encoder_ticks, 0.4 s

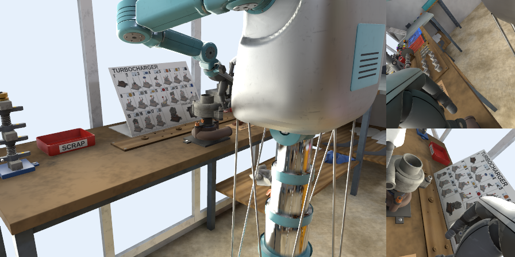R joints 22 52 -27 124 60 -70 -2, 398 -216 202, 0 0 -100, 70 72 0, 17, tips 15 25 124, 16 69 126, 6 44 74. L joints 79 25 -108 114 63 -37 7, 299 -29 147, 0 0 -100, 0 100 0, 4, tips 18 -34 123, 16 -64 125, 6 -44 74. Torso joints 454. Base. Camera -438 827 406, 70 -65 -30, -68 -73 0
2301,2644,1742,3454,2726,1252,2030,17,15,25,124,16,69,126,6,44,74,2944,2332,815,3351,2770,1627,2129,4,18,-34,123,16,-64,125,6,-44,74,454,0,0,2048

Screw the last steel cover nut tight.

2300,2645,1743,3455,2727,1253,2030,17,15,24,124,16,69,126,6,44,75,2951,2354,806,3349,2794,1637,2097,19,15,-22,125,16,-63,125,6,-43,74,454,0,0,2048
